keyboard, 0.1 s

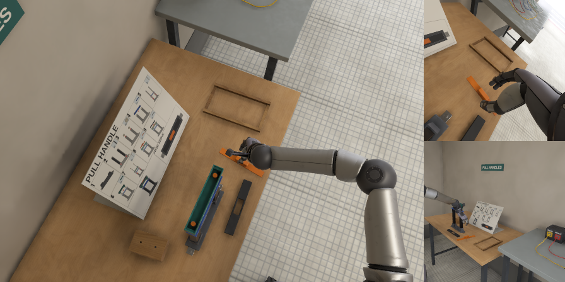R 111 1206 437, -33 93 -13, 28 23 93, 37, tips 13 15 104, 20 64 106, 5 64 105, -8 34 55. Base. Camera 1349, 1 93 37, 100 -1 0

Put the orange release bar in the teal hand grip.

> d2 f18 w5 i2 e3 l2
